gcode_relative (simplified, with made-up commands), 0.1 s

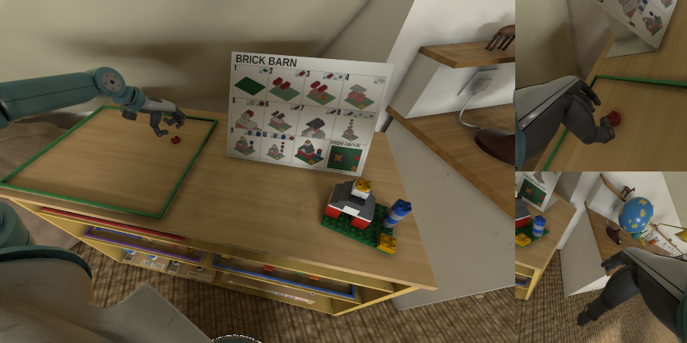R 455 -354 199, 0 0 -100, 100 0 0, 96, tips 15 -12 123, 21 106 124, 4 106 125. L 530 566 47, 0 0 -100, -98 19 0, 16, tips 17 -25 106, 17 -69 107, 6 -44 74. Base. Head 32 49. Camera 229 41 458, 56 35 -76, 53 -85 0

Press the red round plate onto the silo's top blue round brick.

T2 G91 G1 X-0.1 Y0.8 Z-0.8 A0.0 B0.0 C0.0 S16.5
